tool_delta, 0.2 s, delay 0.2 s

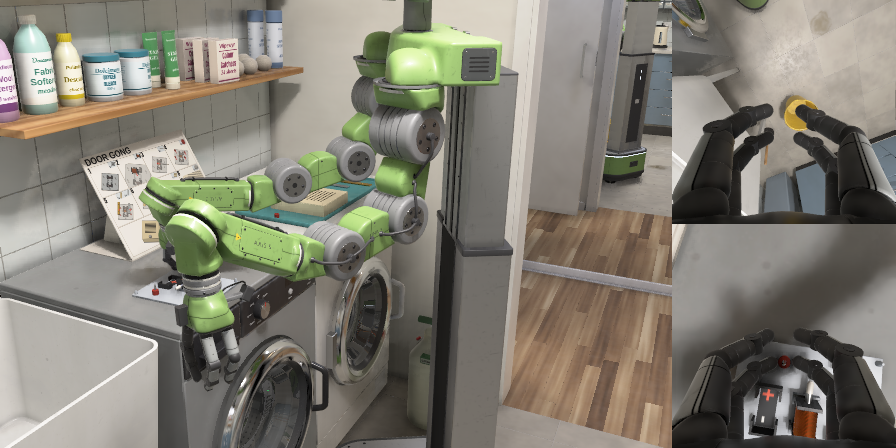R -365 690 1623, 12 86 49, 97 0 -23, 20, tips 18 -18 146, 18 19 147, -18 18 146, -18 -16 145. L -204 624 1002, 5 100 -6, 61 -8 -79, 24, tips 18 20 147, 18 -20 147, -18 -20 146, -18 20 146. Base. Camera 1573, 0 34 94, 100 0 0

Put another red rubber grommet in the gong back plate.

R507500488500500500501t500500500i500500500m500501500r500498501 L500500500500500500499t500500500i500500500m500500500r500500500 B500500500
